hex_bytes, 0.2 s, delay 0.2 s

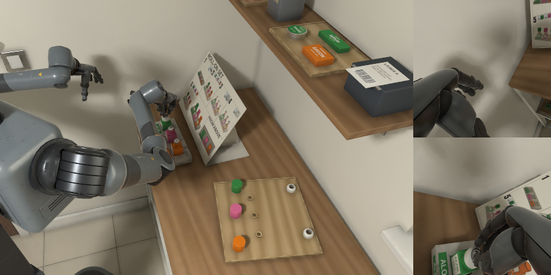R -154 949 1121, 0 100 1, 36 -1 93, 7, tips 17 37 122, 25 60 125, 6 60 124, -13 40 67. L -431 821 1107, 0 100 0, -24 0 -97, 96, tips 17 13 122, 29 -106 123, 6 -107 125, -18 -107 121. Camera 1059, 1 70 72, 100 -2 0

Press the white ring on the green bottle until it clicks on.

7FA7FC792800800800D2C7FD82A7FC800800800800800800800800800800800800800800800000800800800800800800800800800800800800
